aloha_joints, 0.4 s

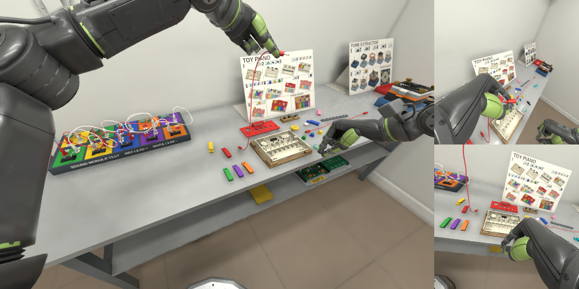R joints 95 75 -84 110 98 -58 30, 471 -267 134, -8 36 -93, 98 21 0, 0, tips 14 41 124, 18 52 126, 6 44 68, -10 41 60, -22 41 55. L joints 117 18 -88 71 103 -49 72, 576 -91 365, -5 -76 -65, -100 7 0, 1, tips 15 -35 124, 16 -56 126, 6 -45 65, -10 -42 58, -22 -41 53. Torso joints 240. Base. Head 6 42. Camera 105 6 466, 74 8 -67, 10 -100 0
[2.040, 0.313, -1.541, 1.243, 1.796, -0.856, 1.262, 0.01, 0.015, -0.035, 0.124, 0.016, -0.056, 0.126, 0.006, -0.045, 0.065, -0.010, -0.042, 0.058, -0.022, -0.041, 0.053, 1.656, 1.312, -1.459, 1.917, 1.703, -1.014, 0.516, 0.00, 0.014, 0.041, 0.124, 0.018, 0.052, 0.126, 0.006, 0.044, 0.068, -0.010, 0.041, 0.060, -0.022, 0.041, 0.055, 0.240, 0.000, 0.000, 0.000, 0.100, 0.733]

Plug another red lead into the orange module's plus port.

[2.212, 0.231, -1.544, 1.102, 1.784, -0.983, 1.427, 0.00, 0.015, -0.041, 0.122, 0.017, -0.050, 0.123, 0.006, -0.045, 0.065, -0.010, -0.042, 0.058, -0.021, -0.041, 0.052, 1.655, 1.311, -1.458, 1.912, 1.714, -1.018, 0.494, 0.00, 0.015, 0.044, 0.122, 0.018, 0.049, 0.125, 0.006, 0.044, 0.067, -0.010, 0.041, 0.060, -0.021, 0.041, 0.055, 0.241, 0.000, 0.000, 0.000, 0.100, 0.733]
